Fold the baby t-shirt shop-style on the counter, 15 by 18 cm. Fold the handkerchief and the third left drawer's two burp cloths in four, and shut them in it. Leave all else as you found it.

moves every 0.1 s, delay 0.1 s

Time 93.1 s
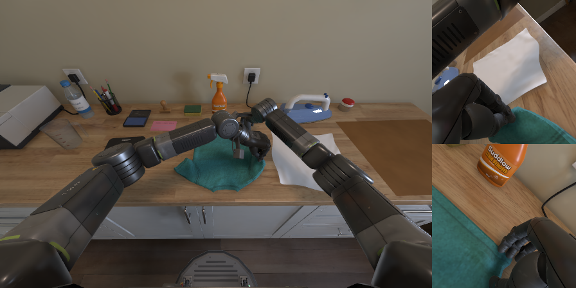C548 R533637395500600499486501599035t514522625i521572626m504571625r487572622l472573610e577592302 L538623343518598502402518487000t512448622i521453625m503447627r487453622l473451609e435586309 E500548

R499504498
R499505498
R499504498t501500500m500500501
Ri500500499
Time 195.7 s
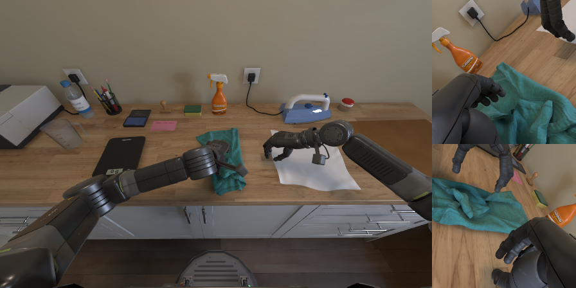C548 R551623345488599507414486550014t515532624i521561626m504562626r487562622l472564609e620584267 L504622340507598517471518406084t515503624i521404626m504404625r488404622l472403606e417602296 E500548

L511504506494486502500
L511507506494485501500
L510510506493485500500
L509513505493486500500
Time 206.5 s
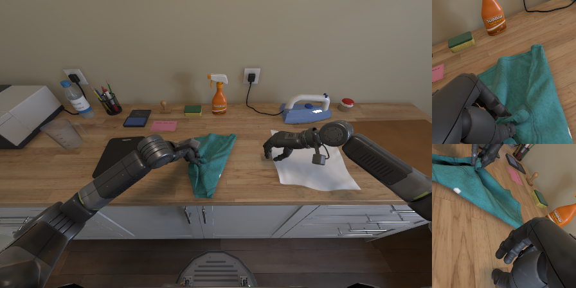C548 R551623345488599507414486550014t515532624i521561626m504562626r487562622l472564609e621584267 L478627344540592499496500400001t514465625i517448626m505450626r488453622l472451609e395607276 E500548

L494503500
hold
hold
hold
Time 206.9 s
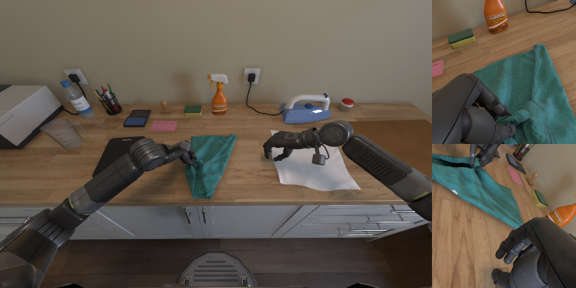C548 R551623345488599507414486550014t515532624i521561626m504562626r487562622l472564609e621584267 L476628344543590498495500400001t514465625i517448626m505450626r488453622l472451609e393607274 E500548

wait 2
L499499499500501500500
hold
R498499500 L499499499
R492499502500500499500
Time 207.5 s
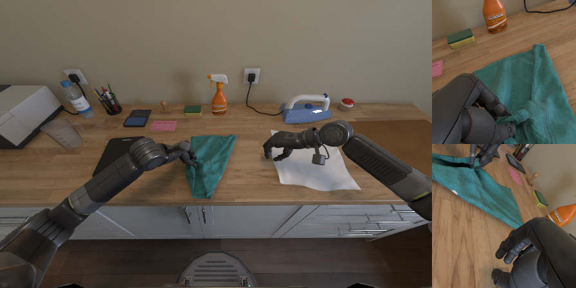C548 R551623345488599507414486550014t515532624i521561626m504562626r487562622l472564609e621585267 L476628344543590498494500400001t514465625i517448626m505450626r488453622l472451609e393607274 E500548

R484499505499501499500
R474499508499501498500
R467500511499501498500
R460501513499501498500
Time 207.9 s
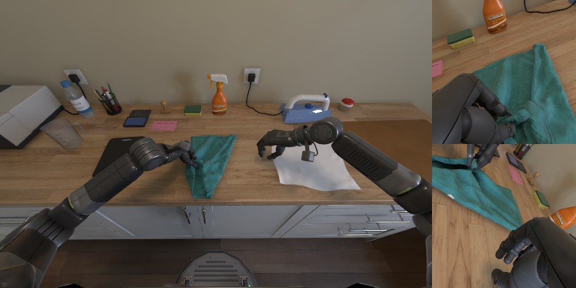C548 R542623348490599506415488551014t515532624i521561626m504562626r487562622l472564609e615588274 L476628344543590498495500400001t514465625i517448626m505450626r488453622l472451609e393607274 E500548

R457502514499502498500
R455503513499502497500
R455504513499502497500
R455506513498502496500
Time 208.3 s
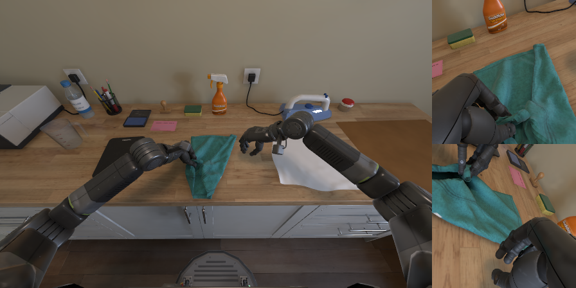C548 R525625354494600504416493553014t515532624i521561626m504562626r487562622l472564609e603592286 L476628344543590498495500400001t514465625i517448626m505450626r488453622l472451609e393607274 E500548

R457508512498503496500e464503528
R463512510498504496500
R472516507498504496500
R484518504
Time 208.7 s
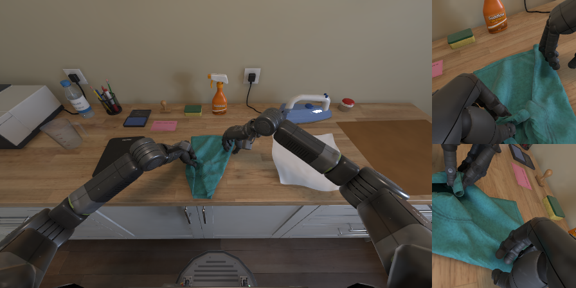C548 R510630358499600500418500557014t515532624i521561626m504562626r487562622l472564609e590594296 L476628344543590498495500400001t514465625i517448626m505450626r488453622l472451609e393607274 E500548

R495516501
R501509499
hold
hold
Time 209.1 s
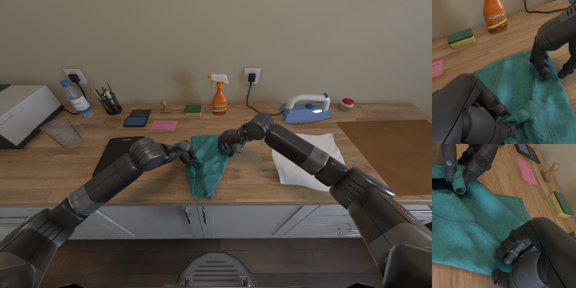C548 R509634359500600500418500558014t515532624i521561626m504562626r487562622l472564609e587595296 L476628344543590498495500400001t514465625i517448626m505450626r488453622l472451609e393607274 E500548

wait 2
R500500499
R500503499
R500505499
R500506499
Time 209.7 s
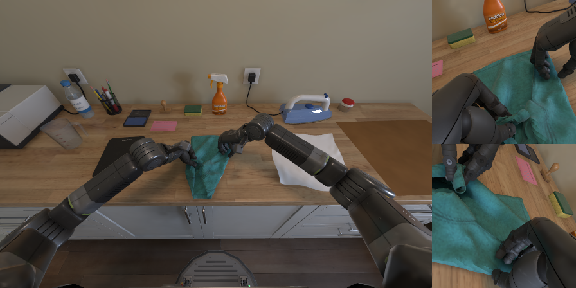C548 R509635359500600500418500558014t515532624i521561626m504562626r487562622l472564609e587596295 L476628344543590498495500400001t514465625i517448626m505450626r488453622l472451609e393607274 E500548

R500506499
R500505499
hold
R501502499
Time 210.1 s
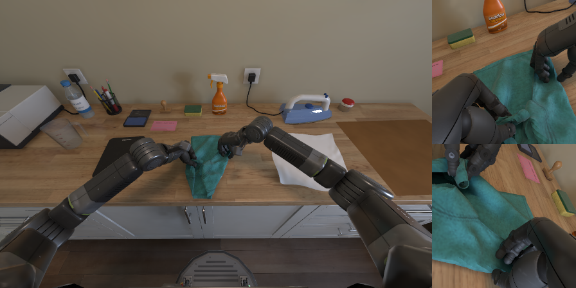C548 R509638359500600500418500558014t515532624i521561625m504561625r487562622l472564609e587597295 L476628344543590498495500400001t514465625i517448626m505450626r488453622l472451609e393607274 E500548

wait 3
Ri500501500
hold
hold
L498499499500500499500
L495499500500500497500
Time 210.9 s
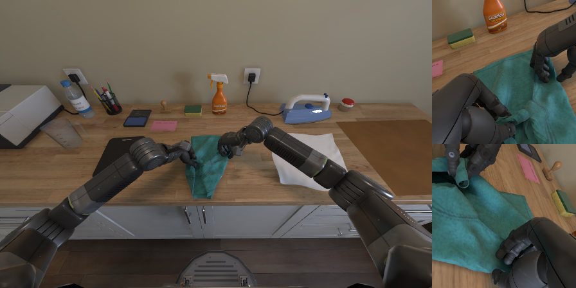C548 R509638359500600500418500558014t515532624i521561625m504561625r487562622l472564609e587597295 L476628344543590498494500400001t514465625i517448626m505450626r488453622l472451609e393607274 E500548

L491500500500501496500
Ri500501500 L488500501499501494500
L485500501499501493500
L483500501499501492500
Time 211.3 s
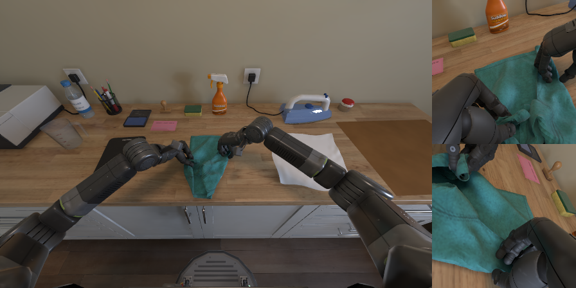C548 R509638359500600500418500557014t515532624i521561625m504561625r487562622l472564609e587597295 L472628344550587496493500400001t514465625i517448626m505450626r488453622l472451609e389605270 E500548

Rm500502501 L482500501500502492500e482488487
L482501501500502492500
R501502498i500502501 L482502502500502493500
L482503502499503493500
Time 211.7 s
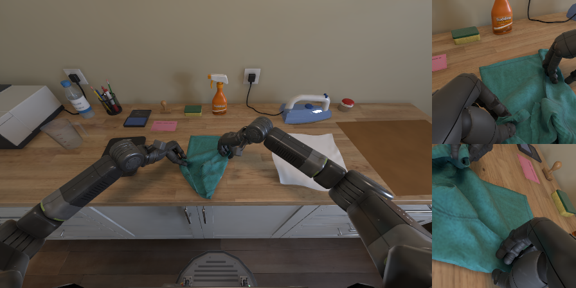C548 R509638359500600500418500558014t515532624i521561625m504561625r487562622l472564609e587597295 L465629345559581495491500400001t514465625i517448626m505450626r488453622l472451609e382601265 E500548

L483504502499503493500
L484504502499503494500
L488504501500502495500
L491502501500501496500
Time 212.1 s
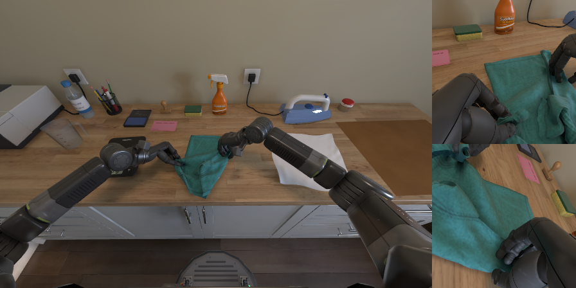C548 R509638359500600501418500558014t515532624i521561625m504561625r487562622l472564609e587597295 L459631346565575491487500401001t514465625i517448626m505450626r488453622l472451609e378598262 E500548

L495501500
hold
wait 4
L502499499
hold
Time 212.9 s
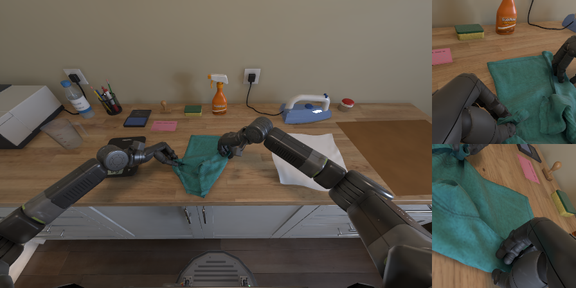C548 R509638359500600501418500558014t515532624i521561625m504561625r487562622l472564609e587597295 L457631346567574491486500401001t514465625i517448626m505450626r488453622l472451609e378598261 E500548

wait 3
Ri500501500
hold
R501498499500500500500
R501495499
R501490499i500501501m500502501
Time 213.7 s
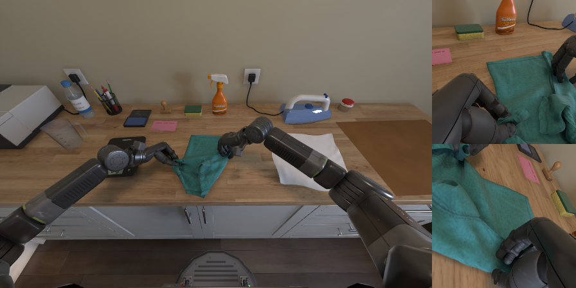C548 R509638359500600501418499557015t515532624i521562625m504562625r487562622l472564609e587597295 L458631346567574491486500401001t514465625i517448626m505450626r488453622l472451609e378598261 E500548

R501485499i500500501
R501483499i500499500m500499500
R501485499m500498499
R501489499
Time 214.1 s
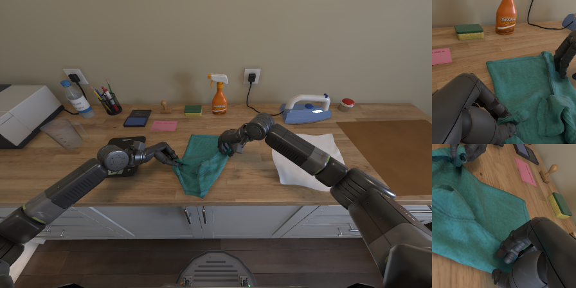C548 R509633359500600501418500558015t515532624i521562626m504563626r487562622l472564609e588595296 L458631346567574491486500401001t514465625i517448626m505450626r488453622l472451609e378598261 E500548

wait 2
R500499499
hold
Rt500497500i500503500m500503500r500503500l500503500
R499496497499499500500t500492500i500509500m500509500r500509500l500508500
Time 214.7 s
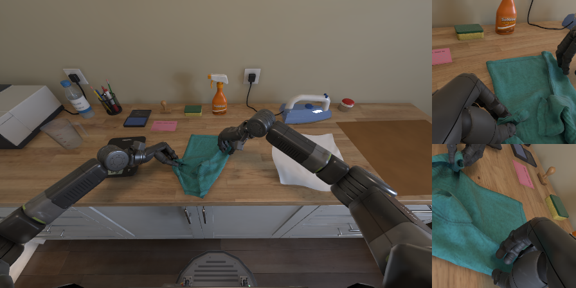C548 R509631359500600500418500558015t515532624i521562626m504561625r487562622l472564609e588594296 L458631346567574491486500401001t514465625i517448626m505450626r488453622l472451609e378598261 E500548

R498493495499497500500t500488500i500512500m500513500r500511500l500511500
R495490493500494500500r500510500l500509500
R493489491500493500500m500505500
R490488489500491500500
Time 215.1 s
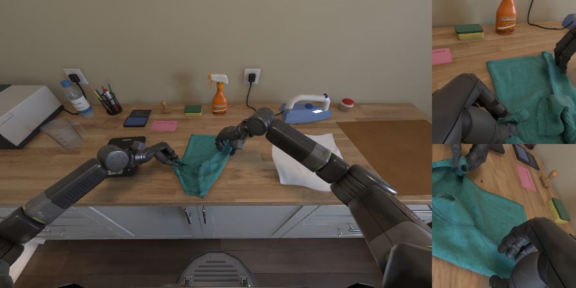C548 R507628357500600500415500553038t515521624i521573626m504574625r487574622l472575609e587593297 L458631346567574491486500401001t514465625i517448626m505450626r488453622l472451609e378598261 E500548

R488488488500491500500
R486489488500490500500
R485492487500490500500
R484496486500490500500
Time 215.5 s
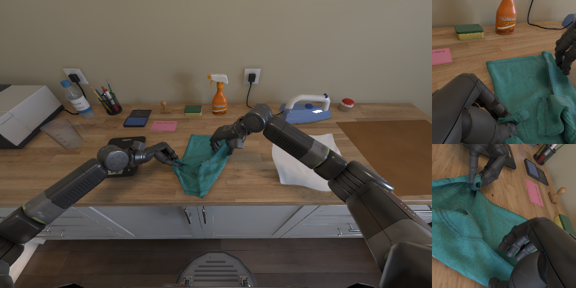C548 R502624353500600500409500542040t515520624i521574626m504574625r487575622l472576609e585592299 L458631346567574491486500401001t514465625i517448626m505450626r488453622l472451609e378598261 E500548

R483498486500490500500
R481499486500490500500
R479500486500490500500
R480500487500491500500
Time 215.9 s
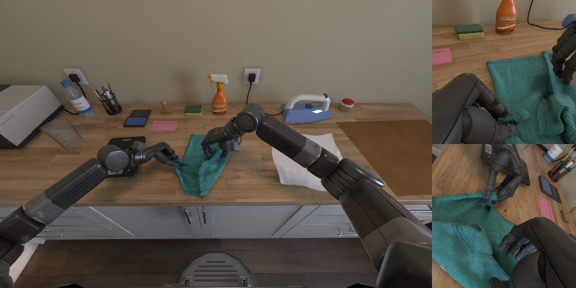C548 R495624348501600500404501529040t515520624i521574626m504574625r487575622l472576609e580592301 L458631346567574491486500401001t514465625i517448626m505450626r488453622l472451609e378598261 E500548

R482500488500493500500
R486500491500495500500
R490500493500496500500
R495499496
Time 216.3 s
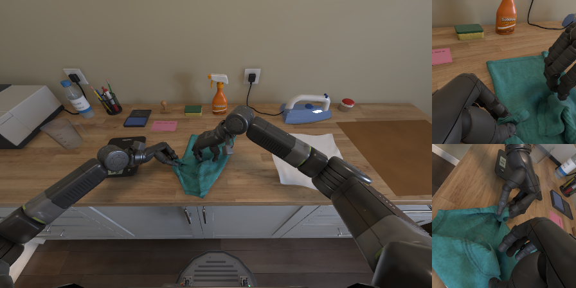C548 R488624344501600500402501519040t515520624i521574626m504574625r487575622l472576609e576592303 L458631346567574491486500401001t514465625i517448626m505450626r488453622l472451609e378598261 E500548

R499499498500499501500
R501499499
hold
hold
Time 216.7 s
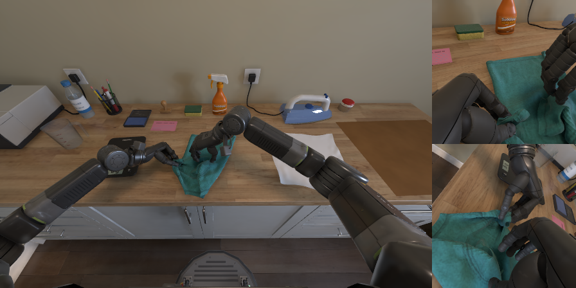C548 R486624343500600500402500518040t515520624i521574626m504574625r487575622l472576609e575593303 L458631346567574491486500401001t514465625i517448626m505450626r488453622l472451609e378598261 E500548

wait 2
R502499499
hold
R502499499
hold
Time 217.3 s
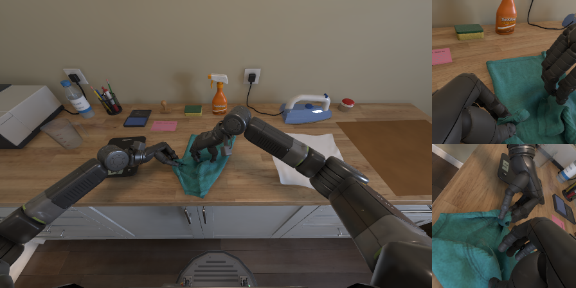C548 R487624343500600500402500518040t515520624i521574626m504574625r487575622l472576609e576593303 L458631346567574491486500401001t514465625i517448626m505450626r488453622l472451609e378598261 E500548

hold
R499502498
R497505497500501500500
R496509496500502500500
R496512496500503500500
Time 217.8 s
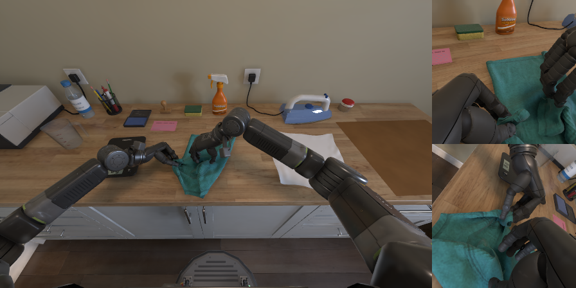C548 R486626342500600500402500519040t515520624i521574626m504574625r487575622l472576609e575594302 L458631346567574491486500401001t514465625i517448626m505450626r488453622l472451609e378598261 E500548

R497514496
R498514497
R500512498
R500509498
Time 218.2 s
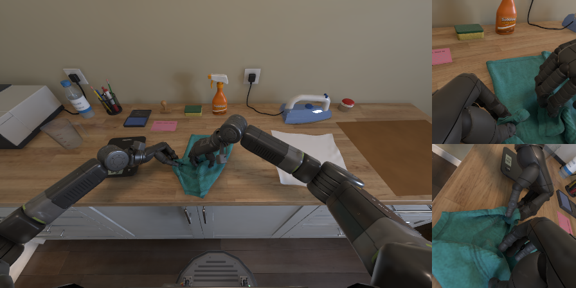C548 R484632342500600500402501521040t515520624i521574626m504574625r487575622l472576609e574597301 L458631346567574491486500401001t514465625i517448626m505450626r488453622l472451609e378598261 E500548

R500505498
hold
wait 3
Rt500505500i500494500m500495500r500494500l500496500
hold
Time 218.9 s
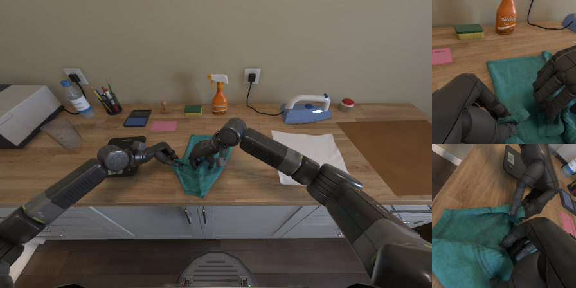C548 R484634341500600500402500521039t515520624i521574626m504574625r487575622l472576609e574597300 L458631346567574491486500401001t514465625i517448626m505450626r488453622l472451609e378598261 E500548

Rt500505500i500494500m500495500r500494500l500496500
Rt500504500i500494500m500495500r500494500l501495500
Rt500504500i500494500m500495500r500494500l501495500
Ri500494500m500495500r500494500l500495500
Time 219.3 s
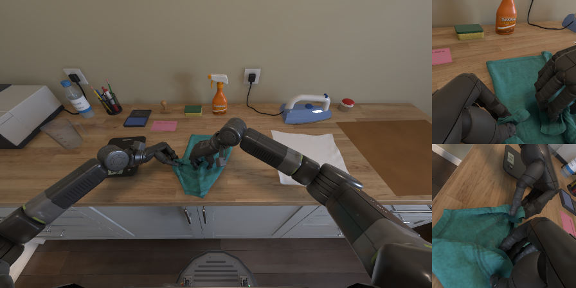C548 R484634341500600500402500521027t515525624i521567626m504568625r487568622l472571609e574597300 L458631346567574491486500401001t514465625i517448626m505450626r488453622l472451609e378598261 E500548

Rt500504500i500494500m500495500r500494500l500495500
Rt500504500i500494500m500495500r500494500l500495500
Rt500504500i500493499m500495500r500494500l500494500
Rt500504500i500493499m500495500r500494499l500494500
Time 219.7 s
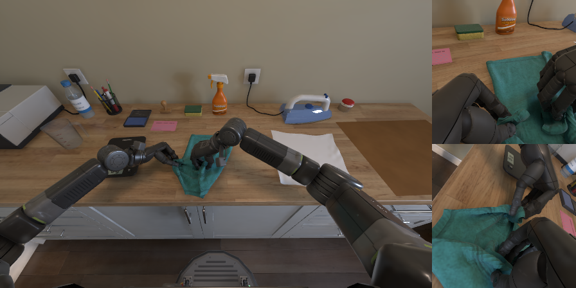C548 R484634341500600500402500521014t515530624i521558626m504561625r487559622l472564610e574597300 L458631346567574491486500401001t514465625i517448626m505450626r488453622l472451609e378598261 E500548

Rt500504500i500494500m500495500r500494499l500494500
Rt500504500i500496500m500495500r500494500l500494500
Rt500505500i500495499m500495500r500495500l500494500
Rt500505500i500495499m500495500r500495500l500494500
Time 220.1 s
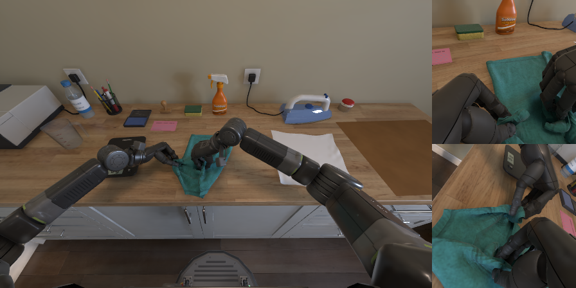C548 R484634341500600500402500521004t515534624i521552626m504555625r487552622l472556610e574597300 L458631346567574491486500401001t514465625i517448626m505450626r488453622l472451609e378598261 E500548

Rt500506500i500495499m500495500r500496500l501494500
Rt500507500m500494500
Rt500506499i499498499m500497499
Rt501514496i499492497m500496498
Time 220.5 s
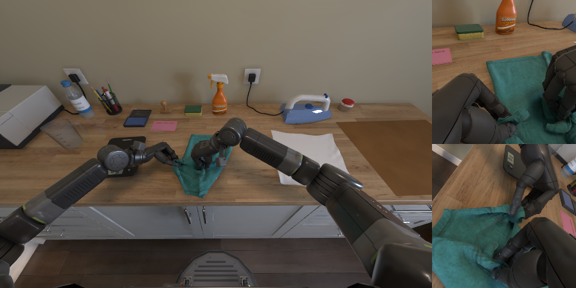C548 R484634341500600500402500521000t515535626i522551626m504550626r487547622l473549610e574597300 L458631346567574491486500401001t514465625i517448626m505450626r488453622l472451609e378598261 E500548

Rt502522492i498488495m501494497
Rt503528489i498485494m501493497
hold
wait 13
R502494499
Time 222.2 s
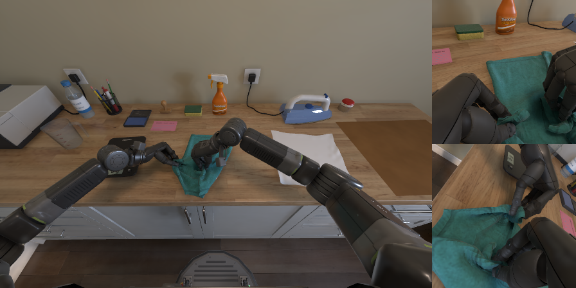C548 R484634341500600500402500521000t515537626i523550625m504547625r487547622l473549610e574597300 L458631346567574491486500401001t514465625i517448626m505450626r488453622l472451609e378598261 E500548

R503489499
R505482499
R507479499500500501500
R512476499
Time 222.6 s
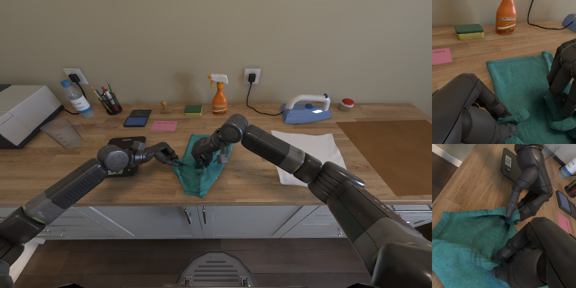C548 R486628341500600500402500521000t515537626i523550625m504547625r487547622l473549610e576595301 L458631346567574491486500401001t514465625i517448626m505450626r488453622l472451609e378598261 E500548

R516475500501501501500
R520476499501501502500
R524479499501502502500
R527484499500502503500
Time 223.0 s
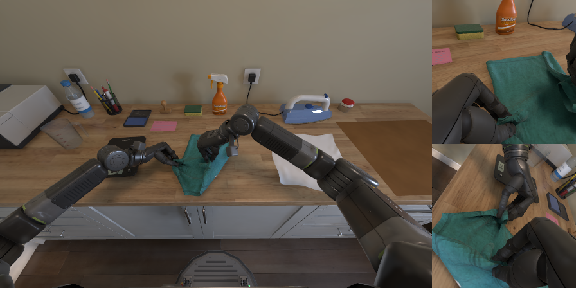C548 R493619341498600501403498522000t515537626i523550625m504547625r487547622l473549610e582592300 L458631346567574491486500401001t514465625i517448626m505450626r488453622l472451609e378598261 E500548

R528487499500502503500
R530492499500502503500e527496488
R530496499501502503500
R532500499501503504500
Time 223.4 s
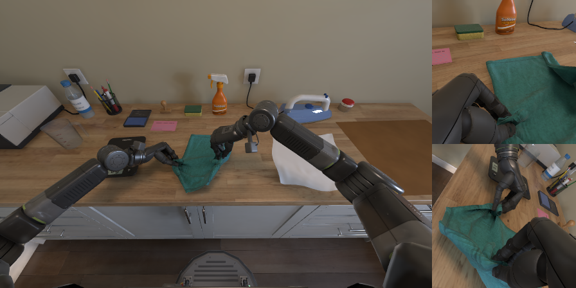C548 R504615342493600502403493525000t515537626i523550626m504547625r487547622l473549610e593591296 L458631346567574491486500401001t514465625i517448626m505450626r488453622l472451609e378598261 E500548

R531502499501503504500
R531503500501503504500
R531503500501504504500
R531505500501504505500
